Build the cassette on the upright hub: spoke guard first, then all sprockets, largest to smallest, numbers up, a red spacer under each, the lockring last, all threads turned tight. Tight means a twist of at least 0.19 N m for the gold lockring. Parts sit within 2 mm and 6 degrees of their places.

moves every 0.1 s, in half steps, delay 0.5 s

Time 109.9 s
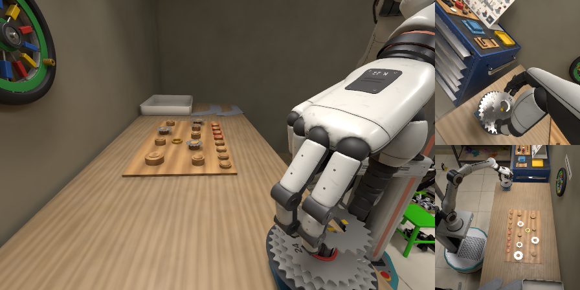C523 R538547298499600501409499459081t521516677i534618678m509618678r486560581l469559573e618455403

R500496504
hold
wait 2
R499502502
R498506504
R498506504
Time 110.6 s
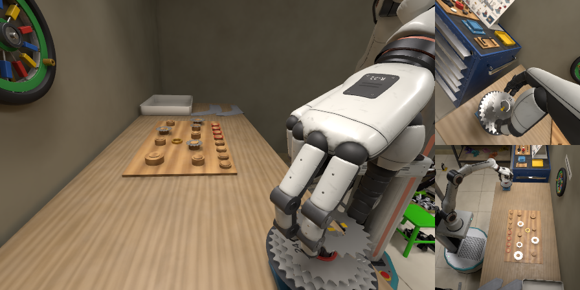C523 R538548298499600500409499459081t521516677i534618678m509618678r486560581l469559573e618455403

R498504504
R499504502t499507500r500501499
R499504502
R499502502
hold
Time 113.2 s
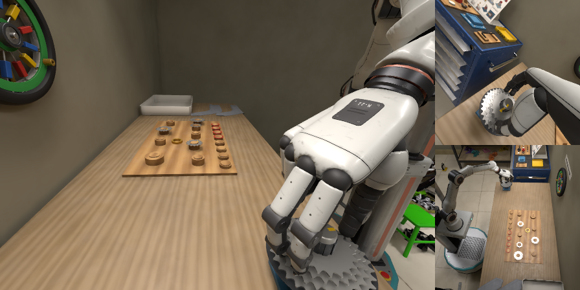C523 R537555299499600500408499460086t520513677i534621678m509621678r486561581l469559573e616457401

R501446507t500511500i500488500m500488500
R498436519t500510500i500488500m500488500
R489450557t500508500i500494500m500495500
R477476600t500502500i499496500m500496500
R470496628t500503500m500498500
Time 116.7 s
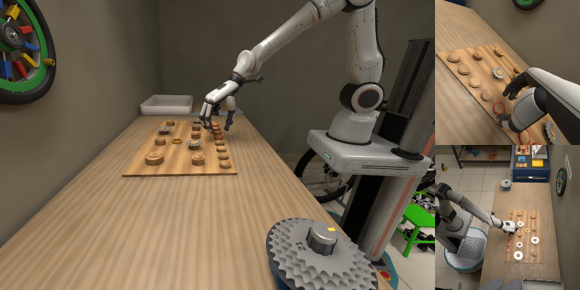C523 R505566449501600499407501464052t521530677i533603678m509603678r486557594l470555585e617443452

R502516501
R502508501
hold
hold
hold
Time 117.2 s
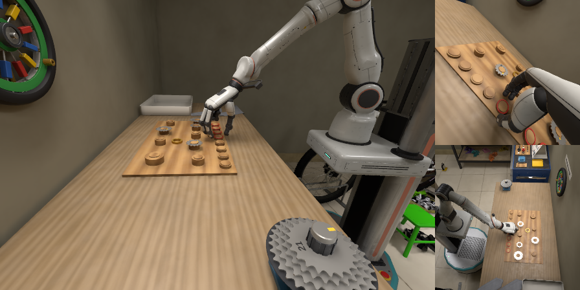C523 R505572449501600499407501464052t521530677i533603678m509603678r486557594l470555585e614444452

Rt500504500i500497500m500497500
Rt500506500i500494500m500495500
Rm500495500
Rt500505500i500494500m500495500
Rt500505500i500494500m500495500
Rt500505500i500494500m500495500
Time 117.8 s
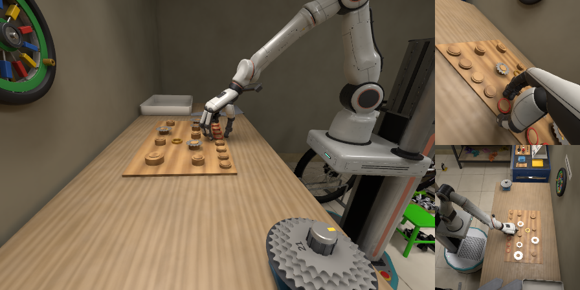C523 R505574449501600499407501464052t521530677i533603678m509603678r486557594l470555585e613445453

Rt500499500i500499500m500495500
Rt500503499i500497499m500499499
Rt500508498i500496499m500498499r500500498l500501498
Rt501512498i499495499m500498499r500500496l501500496
R503496499t501510498i499495499r500500496l501500496
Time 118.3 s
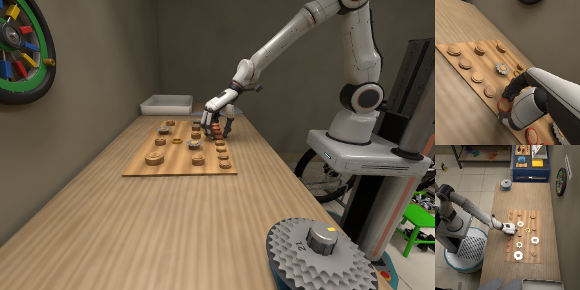C523 R505574449501600499407501464038t521536677i534595679m509596678r486557594l470555585e613445453

R503486499m500497499r500500496l501501496
R501470498r500500496l501501496
R503448495r500500496
R506436483r500501496l500501497
R512436451500498500500r500501496l500500497
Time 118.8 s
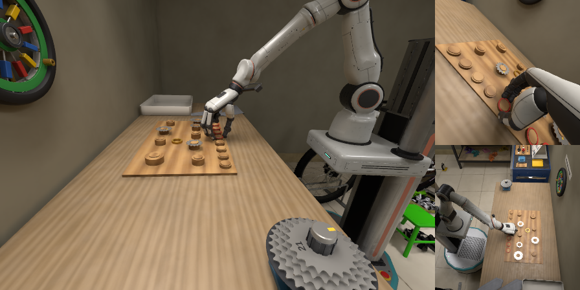C523 R505574449501600499407501464035t521537677i534594678m509594678r486557592l470556583e613445453

R520446421r500501496l500501497
R524466403
R525480397500498500500r499501497l500501498
R525484392
R525484392r499502498l500501498
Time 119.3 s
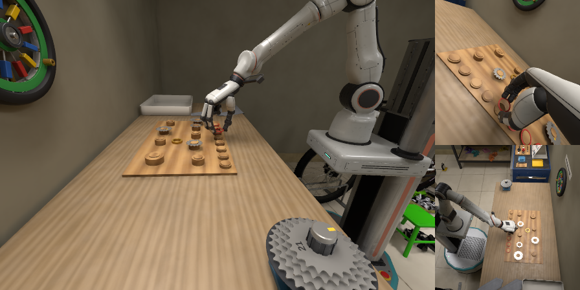C523 R505564447501600499407501464035t521538677i534594679m509594678r486557586l470557577e619442451

R526486393498498499500
R526486393
R525486390497498501500r500502499l500501500
R527486391
R526486393
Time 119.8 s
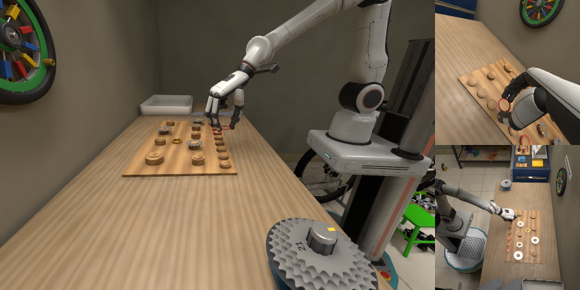C523 R511555421501600501407501462035t521538677i534594679m509594678r486558581l469558573e629440446

R525486392498498499500
R526486393
R526486395
R526486395496498500500
R525486397
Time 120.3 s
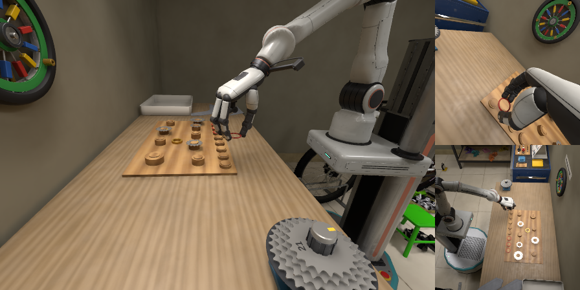C523 R517552392500600501408501461035t521538677i534594679m509594678r486561579l469560572e631440442

R528486394498498499500
R527486396
R526486395498498499500
R525486397
R525486397497498501500
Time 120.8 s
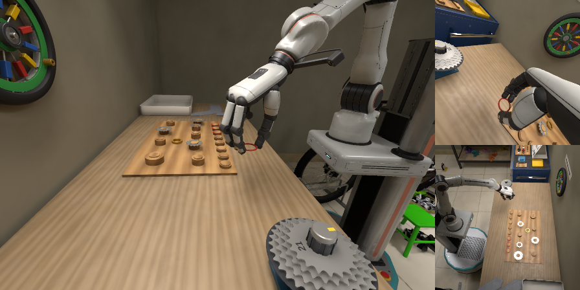C523 R523549362500600501408501460035t521538677i534594679m509594678r486561579l469560572e627441435

R527488396
R526490397497498501500
R523494400
R521502413498498499500
R516510433
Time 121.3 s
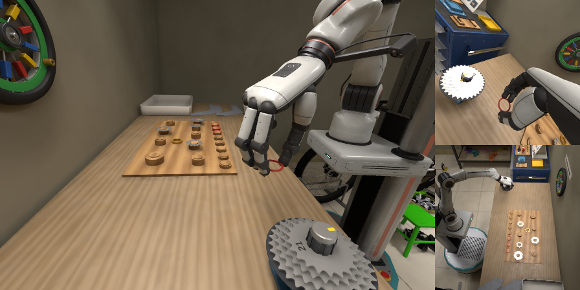C523 R530545333501600501409501459035t521538677i534594679m509594678r486561579l469560572e622445423

R510514460497498501500
R506516483
R502510496
hold
hold
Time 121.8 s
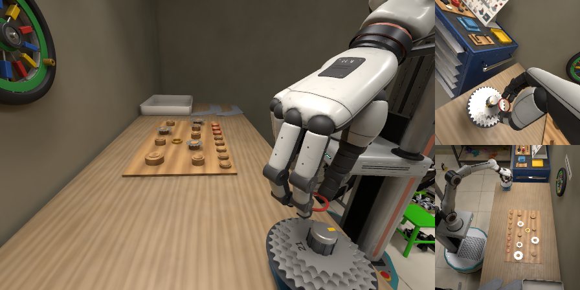C523 R536544305501600502409501458035t521538677i534594679m509594678r486561579l469560572e618453407

hold
R502502505
R502508505
R502512505t502508498i499494498m499496498
R501512503
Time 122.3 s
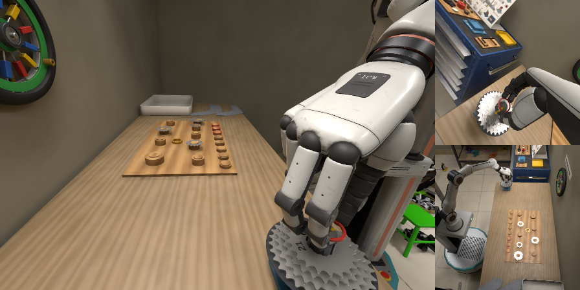C523 R537547299500600501410501457035t521538677i534594679m509594678r486561579l469560572e617456403

R501506503
hold
hold
hold
R501506503502500501500m500498500
